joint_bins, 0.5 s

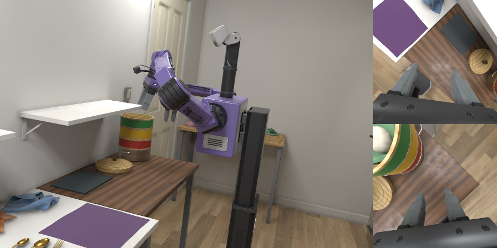R joints 142 83 46 119 -55 -112 -71, 442 -395 1086, 14 -12 -98, -63 -77 1, 39. L joints 148 68 74 130 -23 -124 -41, 367 234 1249, 30 5 -95, 55 -82 13, 64. Torso joints 814. Base. Camera -199 1618 1457, 25 -95 -18, -96 -27 11

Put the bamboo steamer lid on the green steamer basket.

88 89 117 158 45 213 123 126 128 128 128 128 128 128 128 175 128 128 128 128
